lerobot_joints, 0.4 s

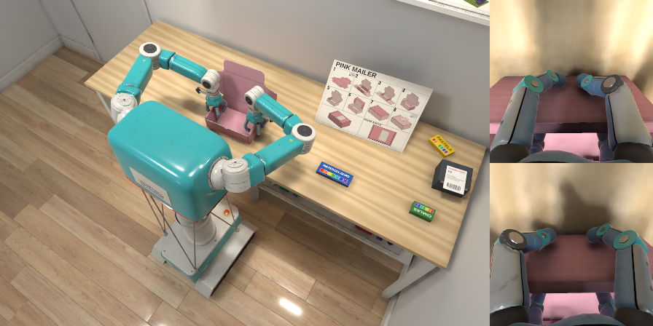R joints 77 36 -68 101 79 -91 -62, 438 -90 31, 0 0 -100, -77 64 0, 51, tips 0 -31 123, 31 0 123, 0 33 124, -36 0 124. L joints 85 46 -82 110 -94 79 132, 418 131 30, 0 0 -100, 63 78 0, 36, tips 0 17 124, 17 0 124, 0 -33 124, -32 0 124. Torso joints 324. Base. Camera -380 -684 1322, 41 34 -84, 58 -82 -5
{"right_j1.pos": 76.7, "right_j2.pos": 36.0, "right_j3.pos": -68.5, "right_j4.pos": 100.8, "right_j5.pos": 79.4, "right_j6.pos": -91.1, "right_j7.pos": -62.0, "right_grip.pos": 40, "right_thumb_x.pos": 0.0, "right_thumb_y.pos": -31.2, "right_thumb_z.pos": 122.6, "right_index_x.pos": 31.3, "right_index_y.pos": 0.0, "right_index_z.pos": 122.7, "right_middle_x.pos": 0.0, "right_middle_y.pos": 33.2, "right_middle_z.pos": 123.8, "right_ring_x.pos": -35.9, "right_ring_y.pos": 0.0, "right_ring_z.pos": 124.2, "left_j1.pos": 85.0, "left_j2.pos": 46.4, "left_j3.pos": -81.9, "left_j4.pos": 110.3, "left_j5.pos": -94.4, "left_j6.pos": 79.2, "left_j7.pos": 132.4, "left_grip.pos": 28, "left_thumb_x.pos": 0.0, "left_thumb_y.pos": 16.6, "left_thumb_z.pos": 123.9, "left_index_x.pos": 17.0, "left_index_y.pos": 0.0, "left_index_z.pos": 124.0, "left_middle_x.pos": 0.0, "left_middle_y.pos": -32.6, "left_middle_z.pos": 123.7, "left_ring_x.pos": -32.1, "left_ring_y.pos": 0.0, "left_ring_z.pos": 123.6, "t1.pos": 324.4, "forward.pos": 0.0, "left.pos": 0.0, "turn_left.pos": 0.0}

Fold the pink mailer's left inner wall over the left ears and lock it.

{"right_j1.pos": 83.8, "right_j2.pos": 37.5, "right_j3.pos": -63.2, "right_j4.pos": 102.4, "right_j5.pos": 87.1, "right_j6.pos": -98.4, "right_j7.pos": -59.9, "right_grip.pos": 42, "right_thumb_x.pos": 0.0, "right_thumb_y.pos": -33.2, "right_thumb_z.pos": 122.6, "right_index_x.pos": 33.3, "right_index_y.pos": 0.0, "right_index_z.pos": 122.7, "right_middle_x.pos": 0.0, "right_middle_y.pos": 33.4, "right_middle_z.pos": 123.5, "right_ring_x.pos": -33.9, "right_ring_y.pos": 0.0, "right_ring_z.pos": 123.2, "left_j1.pos": 84.7, "left_j2.pos": 46.2, "left_j3.pos": -82.1, "left_j4.pos": 109.9, "left_j5.pos": -94.2, "left_j6.pos": 79.4, "left_j7.pos": 132.1, "left_grip.pos": 2, "left_thumb_x.pos": 0.0, "left_thumb_y.pos": -13.7, "left_thumb_z.pos": 102.0, "left_index_x.pos": -21.6, "left_index_y.pos": 0.0, "left_index_z.pos": 91.0, "left_middle_x.pos": 0.0, "left_middle_y.pos": 11.4, "left_middle_z.pos": 95.9, "left_ring_x.pos": 12.8, "left_ring_y.pos": 0.0, "left_ring_z.pos": 96.0, "t1.pos": 324.7, "forward.pos": 0.0, "left.pos": 0.0, "turn_left.pos": 0.0}
